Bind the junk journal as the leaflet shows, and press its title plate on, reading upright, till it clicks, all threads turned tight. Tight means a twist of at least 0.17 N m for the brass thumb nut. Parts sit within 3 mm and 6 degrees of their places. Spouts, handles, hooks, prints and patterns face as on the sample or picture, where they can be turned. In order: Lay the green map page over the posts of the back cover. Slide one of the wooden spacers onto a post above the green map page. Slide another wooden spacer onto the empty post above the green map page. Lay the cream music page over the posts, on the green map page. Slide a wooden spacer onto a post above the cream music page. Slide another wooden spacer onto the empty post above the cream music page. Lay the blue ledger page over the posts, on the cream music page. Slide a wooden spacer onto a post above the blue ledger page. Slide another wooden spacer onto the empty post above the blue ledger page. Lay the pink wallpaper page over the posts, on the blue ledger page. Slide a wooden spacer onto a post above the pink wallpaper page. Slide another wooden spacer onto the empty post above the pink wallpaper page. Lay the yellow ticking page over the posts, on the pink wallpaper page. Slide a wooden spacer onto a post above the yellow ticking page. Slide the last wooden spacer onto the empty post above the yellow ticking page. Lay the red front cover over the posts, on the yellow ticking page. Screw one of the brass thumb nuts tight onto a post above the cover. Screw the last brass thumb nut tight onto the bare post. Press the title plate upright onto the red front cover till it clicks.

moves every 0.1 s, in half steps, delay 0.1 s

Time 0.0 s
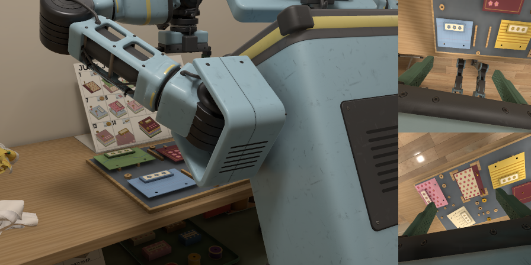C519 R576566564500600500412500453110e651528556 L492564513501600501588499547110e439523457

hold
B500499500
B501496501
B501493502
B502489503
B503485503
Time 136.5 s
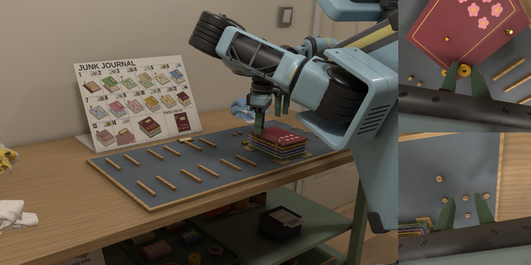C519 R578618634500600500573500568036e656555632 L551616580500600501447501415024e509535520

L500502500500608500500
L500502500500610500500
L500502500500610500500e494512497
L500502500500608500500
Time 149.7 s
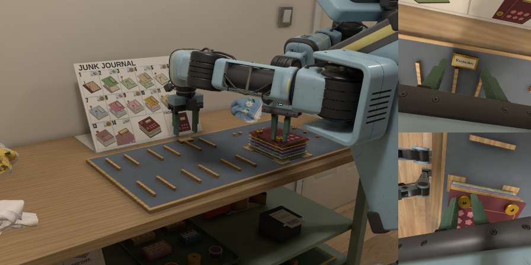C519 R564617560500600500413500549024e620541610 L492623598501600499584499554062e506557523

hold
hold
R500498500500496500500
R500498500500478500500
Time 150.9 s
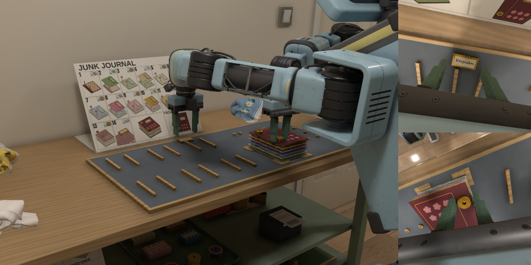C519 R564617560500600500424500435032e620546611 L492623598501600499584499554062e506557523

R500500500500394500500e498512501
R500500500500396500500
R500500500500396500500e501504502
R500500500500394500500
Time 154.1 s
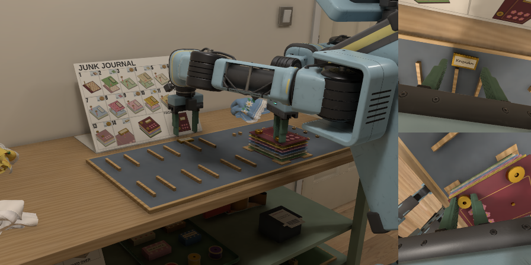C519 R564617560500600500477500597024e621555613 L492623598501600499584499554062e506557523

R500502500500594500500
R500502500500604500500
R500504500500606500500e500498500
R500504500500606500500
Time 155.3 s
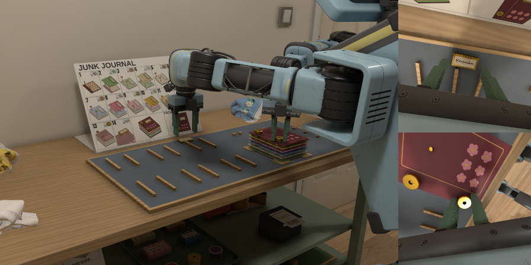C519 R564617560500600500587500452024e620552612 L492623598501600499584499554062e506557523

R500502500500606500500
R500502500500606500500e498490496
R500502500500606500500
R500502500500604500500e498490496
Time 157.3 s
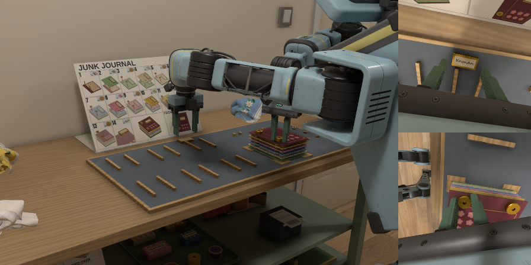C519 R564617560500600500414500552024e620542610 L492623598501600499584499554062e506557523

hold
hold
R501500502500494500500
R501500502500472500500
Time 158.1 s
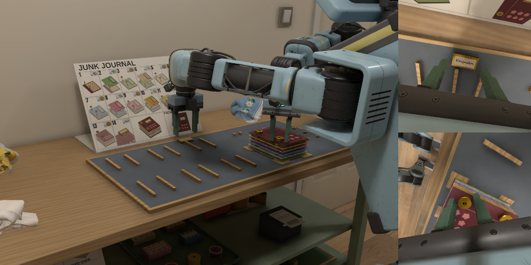C519 R564617560500600500400500505032e620544610 L492624598501600499584499554062e506558523

R500500500500390500500e500512504
R500500500500390500500
R498500501500390500500
R500502500500390500500e498512501
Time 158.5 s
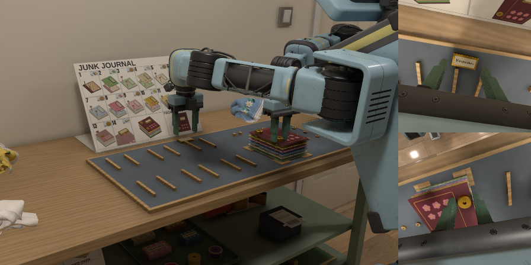C519 R564617560500600500422500438032e620546611 L492623598501600499584499554062e506557523

R500500500500390500500
R500498500500390500500e501504502
R500500500500390500500
R500500500502390499500
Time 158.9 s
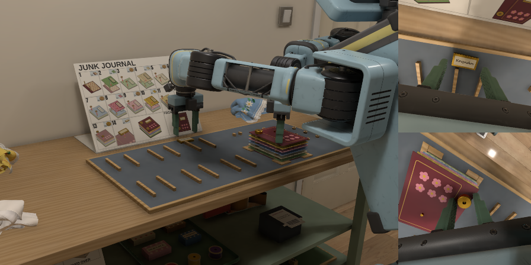C519 R564617560500600500494500400032e620549612 L492623598501600499584499554062e506557523

R500500500502390499500e497510499
R500500500500390500500
R500500500500390500500e501506502
R502500499500390500500
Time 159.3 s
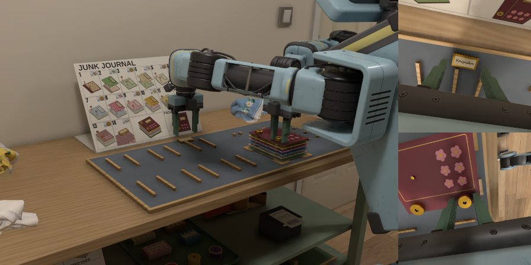C519 R564617560500600500577500436032e620552612 L492623598501600499584499554062e506557523

R502502499500390500500e500502500
R500502500500392500500
R500500500500392500500
R500500500500390500500e501506502
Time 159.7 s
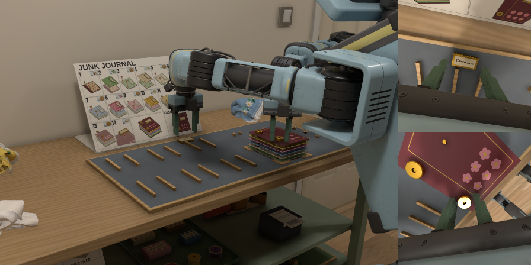C519 R564617560500600500600500503032e620552612 L492623598501600499584499554062e506557523

R500500500500390500500
R500500500500390500500
R501500502500390500500e500500500
R501500502500390500500
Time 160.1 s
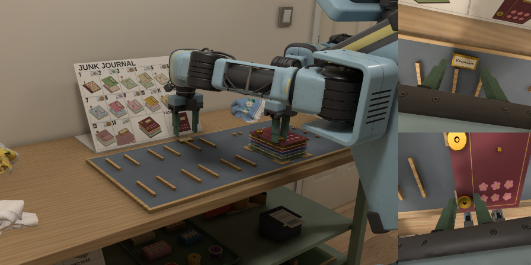C519 R564617560500600500557500582032e620554613 L492623598501600499584499554062e506557523

R500500500500392500500
R500500500500408500500
R500500500500430500500e500500500
R500500500500460500500
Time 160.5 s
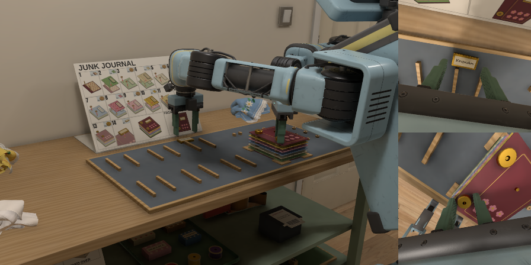C519 R564617560500600500487500599032e621555613 L492623598501600499584499554062e506557523

hold
hold
R500500500500500500468
hold
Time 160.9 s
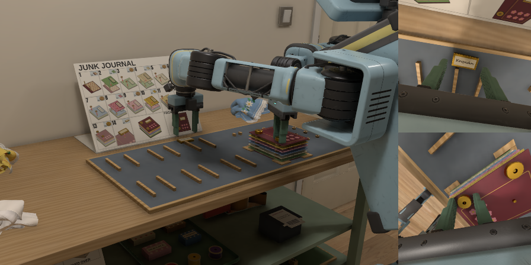C519 R564617560500600500476500597031e621555613 L492623598501600499584499554062e506557523

hold
hold
R500500500500506500500
R500500500500528500500
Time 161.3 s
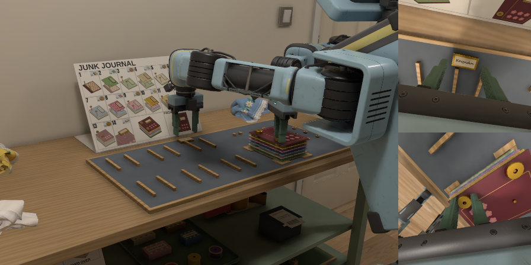C519 R564617560500600500476500597024e621555613 L492623598501600499584499554062e506557523

R500502500500556500500
R500502500500582500500e500496500
R500504500500600500500
R500504500500608500500
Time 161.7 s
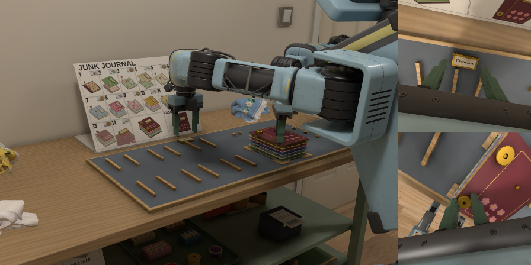C519 R564617560500600500524500597024e620554613 L492624598501600499584499554062e506558523

R500504500500610500500e499494498
R500504500500610500500
R500504500500610500500
R500504500500610500500e499492498
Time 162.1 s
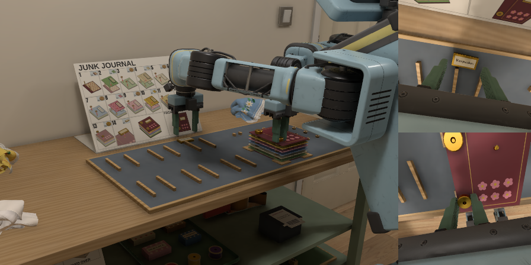C519 R564617560500600500588500548024e620554612 L492623598501600499584499554062e506557523

R500504500500610500500
R500504500500610500500
R500504500500610500500
R500502500500610500500e499492498
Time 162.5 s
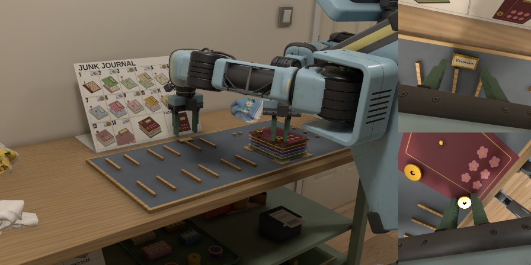C519 R564617560500600500594500467024e620552612 L492623598501600499584499554062e506557523

R500502500500610500500
R500502500500610500500
R500502500500610500500e498490496
R500502500500610500500
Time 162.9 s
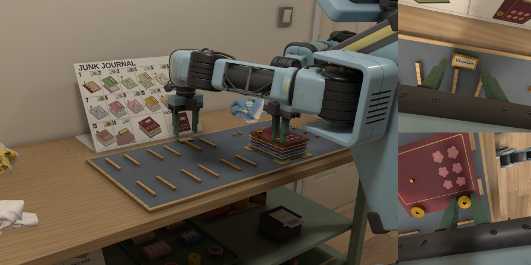C519 R564617560500600500539500408024e620550612 L492623598501600499584499554062e506557523

R500502500500610500500
R500502500500610500500e498490496
R500502500500610500500
R500502500500610500500
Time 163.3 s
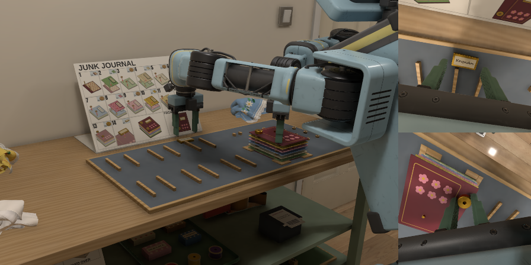C519 R564617560500600500458500409024e620548611 L492623598501600499584499554062e506557523

R500502500500610500500e498490496
R500502500500610500500
R500502500500610500500e498488496
R500502500500610500500
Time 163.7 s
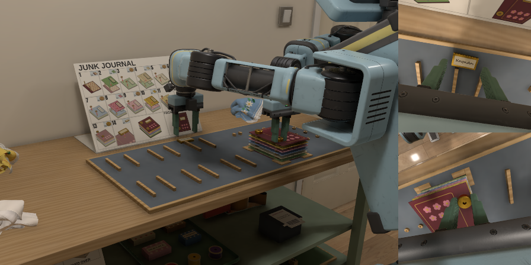C519 R564617560500600500408500460024e620547611 L492623598501600499584499554062e506558523

R500502500500606500500e500484496
R499502498500590500500
R499502498500570500500
R499502498500540500500
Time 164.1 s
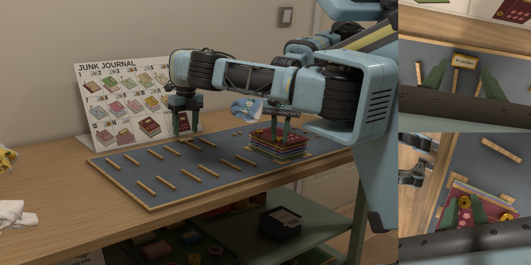C519 R564617560500600500409500541024e620543610 L492623598501600499584499554062e506557523

hold
R499502498500502500500
hold
hold
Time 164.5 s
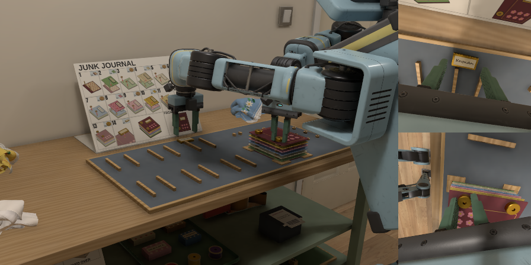C519 R564617560500600500414500552024e620543610 L492623598501600499584499554062e506557523

R499502498500498500510
R499502498500498500508
hold
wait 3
R500500500500496500500
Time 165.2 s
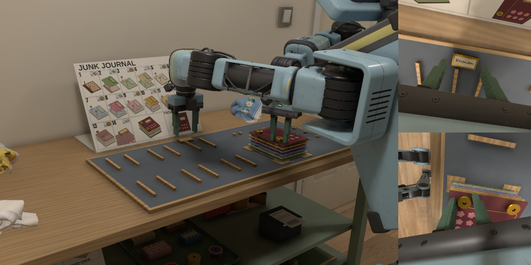C519 R564618560500600500414500551032e620543610 L492623598501600499584499554062e506557523

R501498502500476500500
R500498500500452500500
R498500501500426500500e501504502
R498500501500404500500
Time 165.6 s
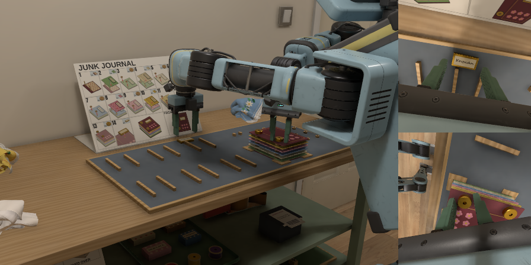C519 R564617560500600500404500528032e620544610 L492623598501600499584499554062e506557523

R500498500500394500500
R500500500500392500500e503510505
R500500500500392500500
R500500500500392500500
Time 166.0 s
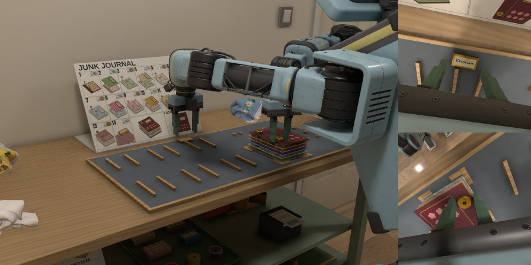C519 R564617560500600500413500451032e620547611 L492623598501600499584499554062e506557523

R500500500500392500500e502508504
R500500500500392500500
R500500500500392500500
R500500500500392500500e497510499
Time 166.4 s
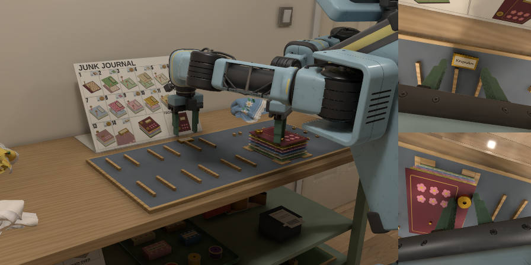C519 R564617560500600500477500403032e620550612 L492623598501600499584499554062e506557523

R500500500502392499500
R500500500502392499500
R500500500500392500500e501506502
R500500500500392500500
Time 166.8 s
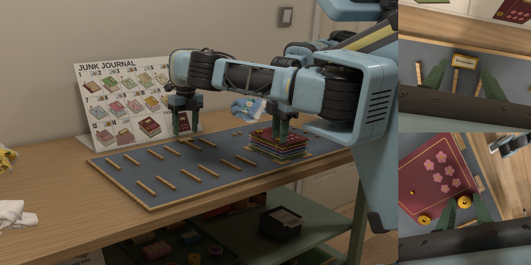C519 R564617560500600500555500417032e620551612 L492623598501600499584499554062e506557523

R500500500500392500500e501506502
R502502499500392500500
R500500500500392500500e501506502
R500500500500392500500
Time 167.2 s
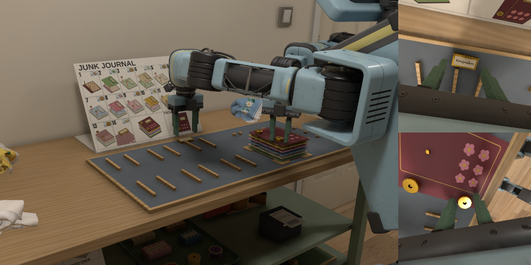C519 R564617560500600500599500483032e620553612 L492623598501600499584499554062e506557523

R500500500500392500500e500500500
R500500500500392500500
R500500500500392500500
R500500500500392500500e500502500
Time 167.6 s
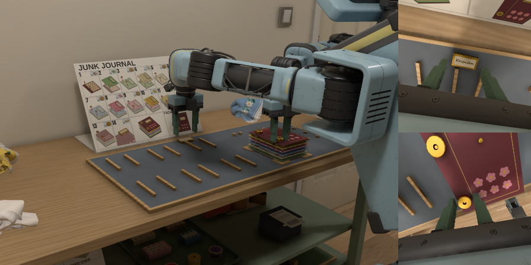C519 R564617560500600500580500561032e620554613 L492623598501600499584499554062e506557523

R500500500500392500500
R500500500500396500500
R500502500500414500500
R501500502500438500500e500498500
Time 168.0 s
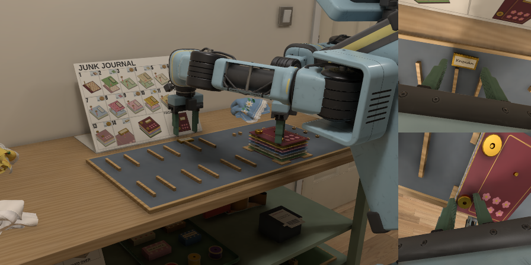C519 R564617560500600500514500599032e620556613 L492623598501600499584499554062e506557523

R501500502500468500500
R500500500500490500500
hold
R499500498500500500468
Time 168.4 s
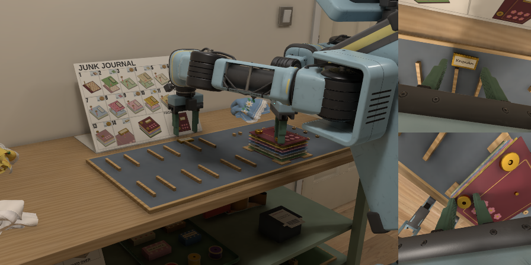C519 R564617560500600500492500600032e620555613 L492623598501600499584499554062e506557523

hold
hold
hold
R500500500500504500500
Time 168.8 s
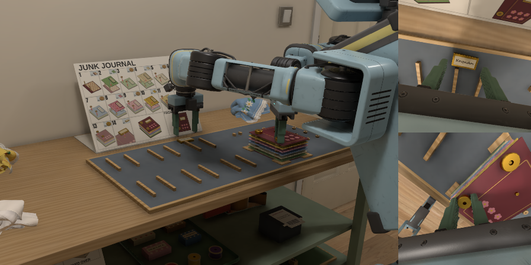C519 R564617560500600500492500600024e620555612 L492623598501600499584499554062e506557523

R500500500500524500500
R500500500500548500500
R500502500500574500500
R500502500501596502500e500496500
